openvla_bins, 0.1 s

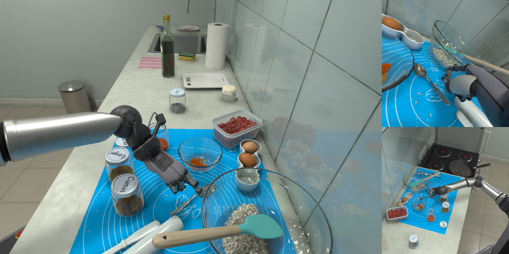R -24 143 528, 19 75 63, 75 31 -59, 0, tips 27 65 80, 24 93 102, 4 34 54, -8 32 50. Camera 472, 3 -81 -59

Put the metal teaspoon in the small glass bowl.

126 128 119 132 119 126 0 128 128 128 128 128 128 128 128 128 128 128 128
